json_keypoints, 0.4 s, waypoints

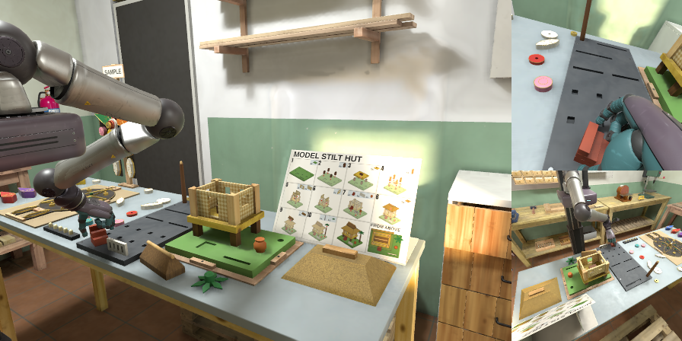R 349 259 43, 12 32 -94, 94 -35 0, 41, tips 15 9 124, 15 86 126, 6 44 74, -10 40 66, -21 39 59. Base. Camera -244 -718 455, 82 53 -23, 54 -84 -4
{"arm": {"points": [335.0, 220.8, 155.8, 320.4, 269.7, 42.9, 377.9, 248.4, 43.0], "thumb": [15.0, 8.6, 124.3], "index": [15.3, 86.1, 125.7], "middle": [5.9, 43.7, 74.5], "ring": [-9.8, 39.9, 65.9], "little": [-21.5, 38.9, 59.5]}, "base": [0.0, 0.0, 0.000]}

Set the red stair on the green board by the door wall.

{"arm": {"points": [334.9, 220.6, 143.6, 322.5, 268.7, 30.7, 375.6, 249.0, 30.7], "thumb": [15.0, 10.2, 124.5], "index": [15.4, 83.0, 125.6], "middle": [6.1, 43.8, 74.5], "ring": [-9.7, 40.1, 66.4], "little": [-21.4, 38.9, 60.0]}, "base": [-0.1, 0.0, 0.000]}
